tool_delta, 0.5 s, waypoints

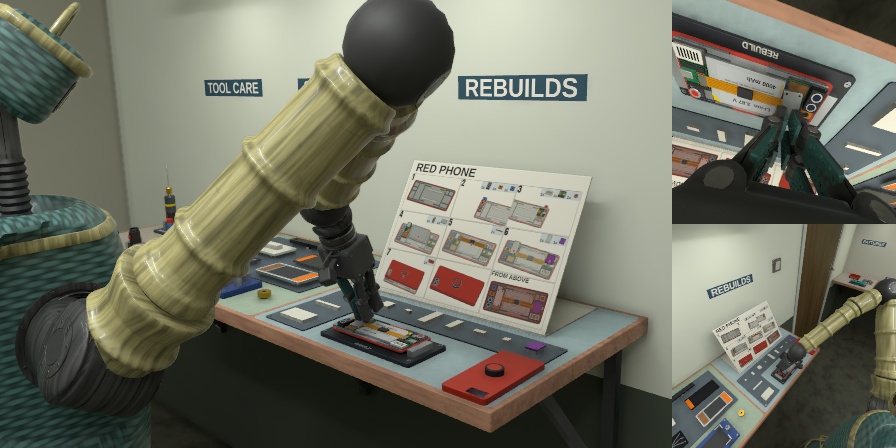R 38 442 1237, 30 91 27, -69 1 73, 5. Camera 494, -1 23 97, 100 4 0

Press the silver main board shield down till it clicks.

R498500502500500500502
